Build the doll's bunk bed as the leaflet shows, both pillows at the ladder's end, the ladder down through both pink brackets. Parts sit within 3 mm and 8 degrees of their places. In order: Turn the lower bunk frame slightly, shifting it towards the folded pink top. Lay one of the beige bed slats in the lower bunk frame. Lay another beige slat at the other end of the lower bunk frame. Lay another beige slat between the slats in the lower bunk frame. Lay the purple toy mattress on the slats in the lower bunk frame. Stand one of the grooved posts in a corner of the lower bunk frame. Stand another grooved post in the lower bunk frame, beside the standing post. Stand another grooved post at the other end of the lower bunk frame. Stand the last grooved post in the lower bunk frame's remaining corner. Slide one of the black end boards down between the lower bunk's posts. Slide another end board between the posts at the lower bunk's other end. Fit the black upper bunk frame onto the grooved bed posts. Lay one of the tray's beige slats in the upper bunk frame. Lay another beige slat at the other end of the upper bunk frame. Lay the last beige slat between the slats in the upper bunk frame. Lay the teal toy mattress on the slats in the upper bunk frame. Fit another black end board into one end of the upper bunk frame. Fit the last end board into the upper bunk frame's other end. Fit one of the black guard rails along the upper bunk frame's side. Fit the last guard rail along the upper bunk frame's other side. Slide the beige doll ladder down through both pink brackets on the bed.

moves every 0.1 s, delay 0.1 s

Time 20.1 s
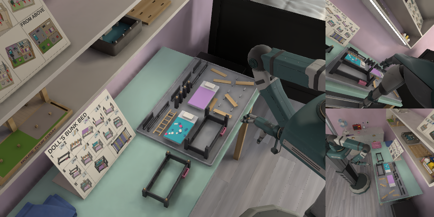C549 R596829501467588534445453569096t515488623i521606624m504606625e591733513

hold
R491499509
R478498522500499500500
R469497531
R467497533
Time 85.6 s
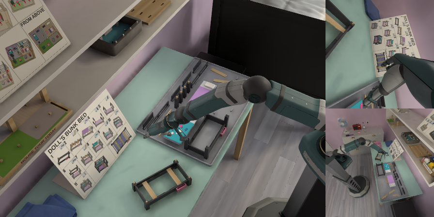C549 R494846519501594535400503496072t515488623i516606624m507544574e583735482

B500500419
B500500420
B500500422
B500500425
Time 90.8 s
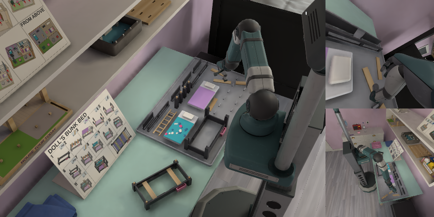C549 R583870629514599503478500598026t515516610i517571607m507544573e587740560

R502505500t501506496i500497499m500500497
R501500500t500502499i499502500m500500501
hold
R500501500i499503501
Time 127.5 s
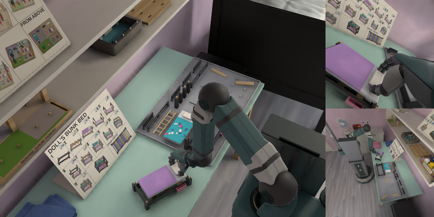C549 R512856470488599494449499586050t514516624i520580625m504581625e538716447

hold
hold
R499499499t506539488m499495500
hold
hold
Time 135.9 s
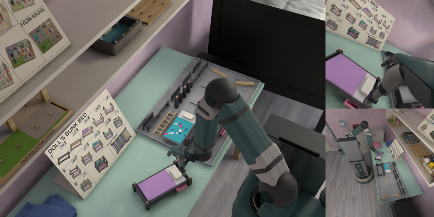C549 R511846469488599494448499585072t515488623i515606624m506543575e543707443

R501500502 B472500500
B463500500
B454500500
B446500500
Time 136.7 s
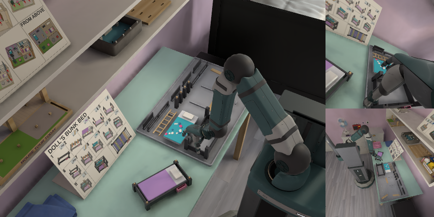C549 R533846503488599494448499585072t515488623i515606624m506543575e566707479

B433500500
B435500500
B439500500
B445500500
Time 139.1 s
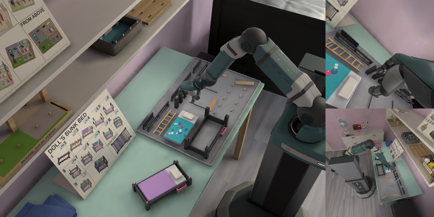C549 R524849573507599510418500558027t515516624i515573625m506543575e580723522

R476501516504493498500t501506499i501490498m500501499
R491500505t500502500i500497500m500501500
Rt500504499i500495499
Rt501518496i502485496m500500498
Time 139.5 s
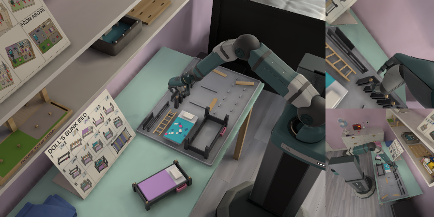C549 R515849580509599515414500550019t515522624i516568625m506544574e578728523

Rt500504499i500496499m501500500
Rt500497501i499506501m500500501
R501500500
R501501501
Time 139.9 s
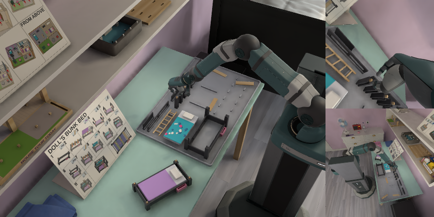C549 R515849579508599515414500551013t515527623i516566624m506544574e578728523

hold
hold
hold
hold
R501509500
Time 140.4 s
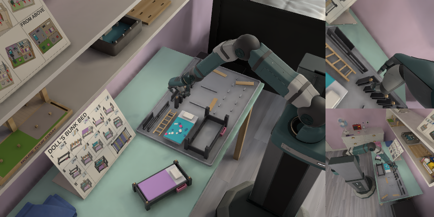C549 R515849580508599515414500551019t515523624i515570625m506544575e578728523

R501518499
R500520500
R499517500
R500515500
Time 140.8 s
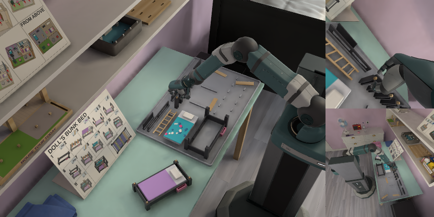C549 R515856580509599515414500551019t515523624i515570625m506544575e576734524

R500513500
R501509500
hold
hold
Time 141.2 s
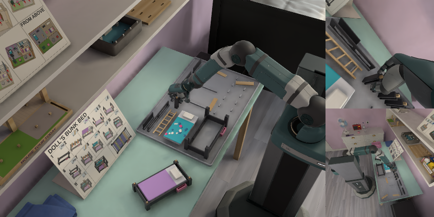C549 R516861580509599515414500551019t515523624i515570625m506544575e576737525

Rt500505500i500497500
hold
Rt500505500i500496500
Rt500504500i500496500
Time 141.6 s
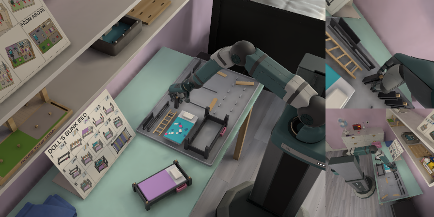C549 R516861580509599515414500551013t515528624i516568625m506544575e576737525

Rt500504500
Ri500496500
Rt500503500i500496500
Rt500504500i500496500
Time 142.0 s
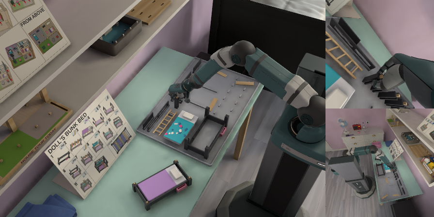C549 R516861580509599515414500551007t516531624i516563625m506544575e576737525

Ri500496500
Rt500502499i500498499
Rt500507497i501492497m500500497
Rt501513495i502487495
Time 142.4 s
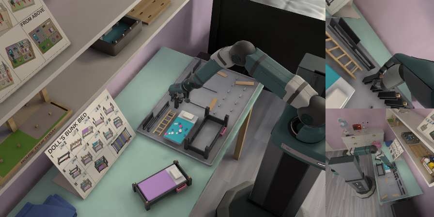C549 R516861580509599515414500551005t515532624i516562625m506544574e576737525

R500499500t501515495i502486495m500500497
R500493499t501514496i502487496m500500497
R500487499m500500497
R500479500m500500497
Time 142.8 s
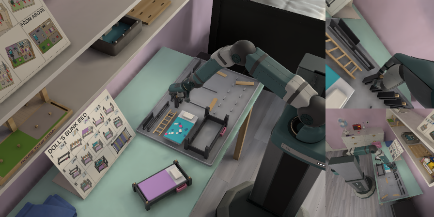C549 R516858579508599515414500551004t515534624i516561625m506544570e576735524

R500473500m500500497
R500466500
R500461500m500500497
R500458500
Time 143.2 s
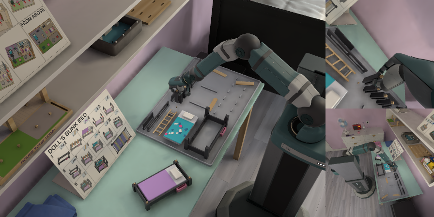C549 R515844579508599515414499551004t515534624i516561625m506544567e579724522

R500461500m500500497
R500476500
R500492500m500501497
R500499501
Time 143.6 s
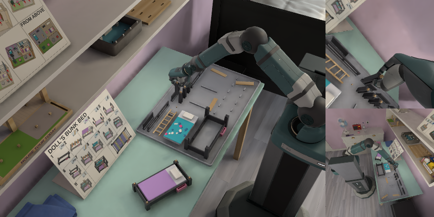C549 R516833579508599515414500551004t515534624i516561625m506544564e582716519

hold
hold
hold
B502500499
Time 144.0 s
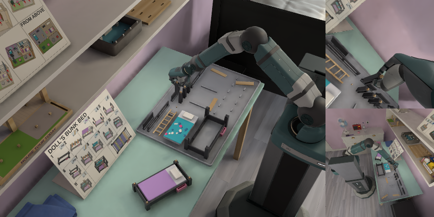C549 R516833580508599515414500551004t515534624i516561625m506545563e582716519

B508500496
B516500491
B525500487
B534499483
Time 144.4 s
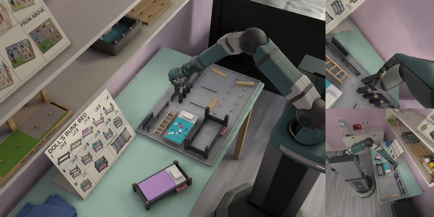C549 R514833577509599514415500553004t515534624i516561625m506545563e579716515

B542499478
R500500500 B549499476
B555499473
B560498469
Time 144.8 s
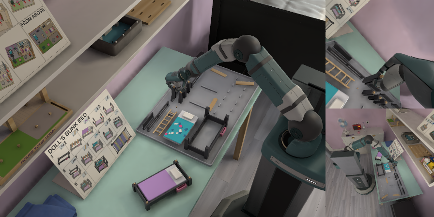C549 R510833569510599514419500559004t515534624i516561625m506545563e570716503

B564498467
B568498467
R500500500500500500500 B570498465
B571498464
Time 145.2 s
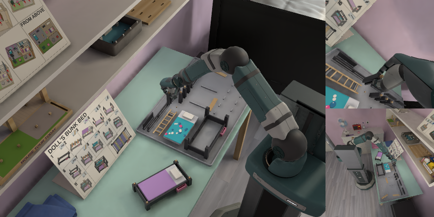C549 R503833559511599513426500567004t515534624i516561625m506545563e556716487

B570498464
R500500500 B568498465
B566498467
B562498469
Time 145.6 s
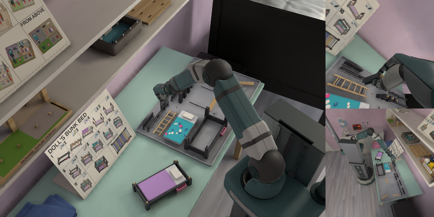C549 R495833549513599512433500574004t515534624i516561625m506545563e540716472

B557498471
B551498474
B545499478
R500500500 B537499483
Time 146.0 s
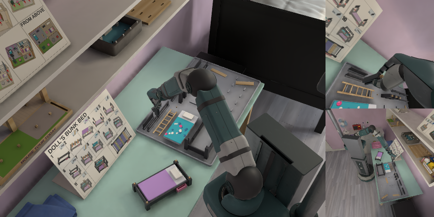C549 R488833543514599511439500579004t515534624i516561625m506545563e527716462

R499500500 B530499486
R500500500 B521499490
Rt502513496 B512499495
hold
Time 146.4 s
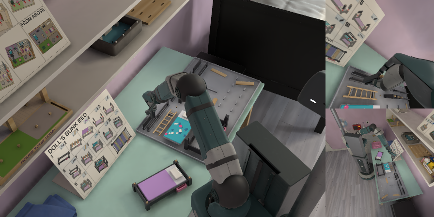C549 R484833539514599510442500581004t515534624i516561625m506545563e520716457

hold
hold
hold
hold
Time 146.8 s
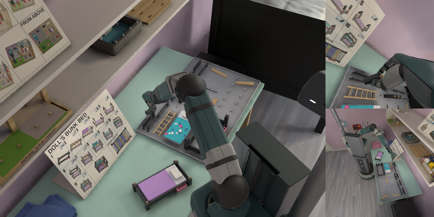C549 R484833540514599510442500581004t516534624i516561625m506545563e520716457

R504500495496506503500 B500500500
R508500491492512505500
R509500489490514506500
R508501488490514505500
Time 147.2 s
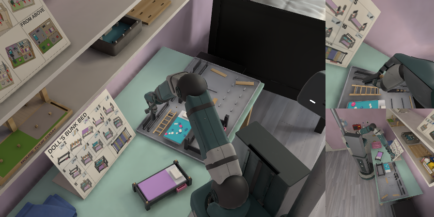C549 R486833536508600499454504588004t516534624i516561625m506545563e522715457

R508502488490514505500
R509501488490515505500
R509500488490515505500
R509501488490515504500
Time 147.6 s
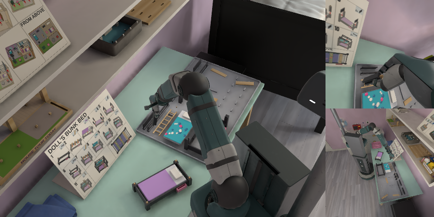C549 R489834530498599484473515595004t516534624i516561625m506545563e523713456

R509501489491515504500
R509501489491516504500
R509501488491516503500
R509501488491515503500
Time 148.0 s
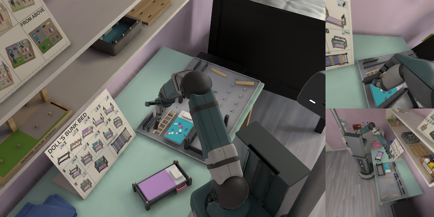C549 R493834524487595472495527596004t516534624i516561625m506545563e525711456

R509501488492515503500
R510501488492516502500
R510502487491516502500
R509501487492516502500
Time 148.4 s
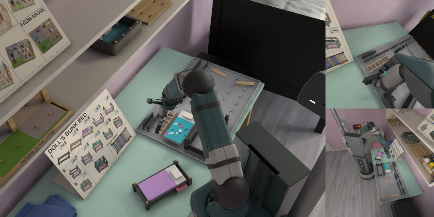C549 R496835519476591465516539591004t516534624i516561625m506545563e527710455

R508501487492516501500
R509501487492516501500
R509502487492517501500
R509501487492517500500
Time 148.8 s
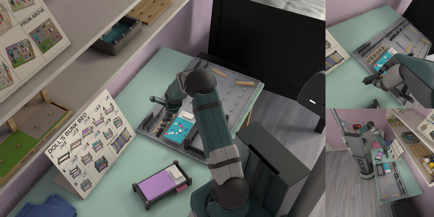C549 R499835513465586462537550579004t516534624i516561625m506545563e528708454

R509501487492516500500
R509501487493516500500
R509501487493517499500
R509501486493517499500
